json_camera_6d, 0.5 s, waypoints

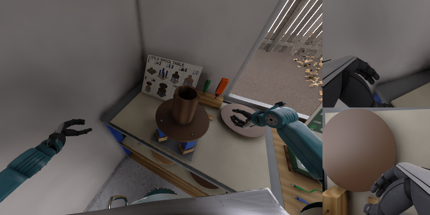R 417 38 611, -27 -42 87, 25 84 48, 26, tips 15 26 124, 21 67 125, 4 68 125. L -383 93 542, 52 -9 85, 77 47 -42, 57, tips 15 -11 124, 21 -83 125, 4 -83 125. Base. Head -6 48. Camera 621, 0 -67 -74
{"right": {"position": [0.417, 0.038, 0.611], "rotation": [0.929, -0.350, 0.119, 0.254, 0.839, 0.481], "gripper": 0.026, "thumb": [0.015, 0.026, 0.124], "index": [0.021, 0.067, 0.125], "middle": [0.004, 0.068, 0.125]}, "left": {"position": [-0.383, 0.093, 0.542], "rotation": [0.363, -0.877, -0.315, 0.775, 0.472, -0.420], "gripper": 0.057, "thumb": [0.015, -0.011, 0.124], "index": [0.021, -0.083, 0.125], "middle": [0.004, -0.083, 0.125]}, "base": [0.000, 0.000, 0.000], "head": [-0.101, 0.840]}

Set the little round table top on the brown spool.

{"right": {"position": [0.507, 0.185, 0.587], "rotation": [0.991, 0.100, -0.092, -0.067, 0.948, 0.313], "gripper": 0.026, "thumb": [0.015, 0.026, 0.124], "index": [0.021, 0.067, 0.125], "middle": [0.004, 0.067, 0.125]}, "left": {"position": [-0.383, 0.092, 0.542], "rotation": [0.364, -0.877, -0.314, 0.774, 0.473, -0.421], "gripper": 0.057, "thumb": [0.016, -0.010, 0.124], "index": [0.021, -0.082, 0.125], "middle": [0.004, -0.083, 0.125]}, "base": [0.000, 0.000, 0.000], "head": [-0.098, 0.840]}
